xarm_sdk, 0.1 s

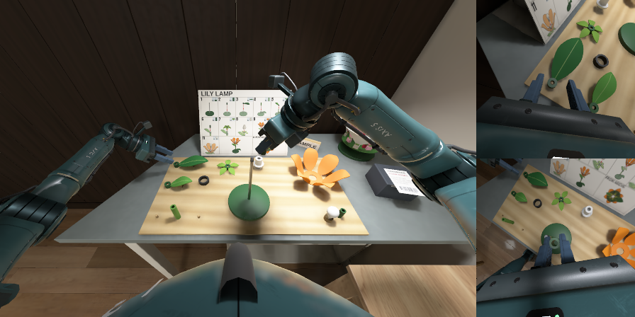R 441 -66 259, 35 36 -87, 71 -70 0, 16. L 615 289 70, 25 -66 -71, -94 -35 0, 46. Base. Head 0 42. Camera 113 0 513, 74 0 -67, 0 -100 0
right.set_servo_cartesian([441.4, -65.8, 259.1, 179.9, -30.1, 45.6])
right.set_gripper_position(125)
left.set_servo_cartesian([615.1, 288.9, 70.1, -179.6, -45.0, -69.9])
left.set_gripper_position(352)
base.move(0.0, 0.0, 0.0)
head.move(0.1, 42.0)

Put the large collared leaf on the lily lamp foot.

right.set_servo_cartesian([426.1, -56.1, 258.4, 179.8, -30.1, 46.5])
right.set_gripper_position(78)
left.set_servo_cartesian([615.6, 288.3, 68.7, -179.5, -44.8, -69.8])
base.move(-0.1, 0.1, 0.0)
